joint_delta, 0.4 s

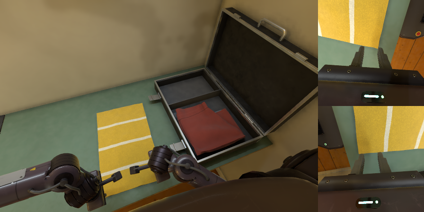R joints -17 21 -34 121 -11 -87 -40, 309 -86 83, 17 0 -98, 98 1 17, 32. L joints 64 45 -107 122 -64 -44 70, 307 142 84, 18 0 -98, -98 -1 -18, 33. Torso joints 857. Base. Head -20 52. Camera 124 -25 761, 58 -21 -79, -34 -94 0

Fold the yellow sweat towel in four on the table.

R521405571484479434420506 L538485544471439582514505 B500500500
